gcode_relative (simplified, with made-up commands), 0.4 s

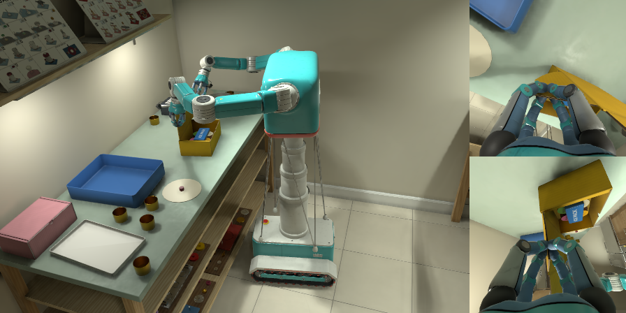R 543 -199 201, 20 69 -70, -42 70 57, 2, tips 0 -7 122, 8 0 122, 0 8 122, -8 0 123. L 553 151 211, 18 -7 -98, 93 -30 19, 2, tips 0 7 123, 8 0 123, 0 -8 123, -9 0 123. Base. Camera -87 1840 1084, 18 -83 -52, -98 -17 -8

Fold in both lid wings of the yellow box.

T1 G91 G1 X-15.2 Y12.0 Z0.0 A1.1 B1.9 C-14.2 S0.0
T2 G91 G1 X-12.1 Y-8.8 Z-0.1 A-1.7 B3.4 C15.7 S0.0
T2 M100 (ring) 0.2 1.0 -0.7
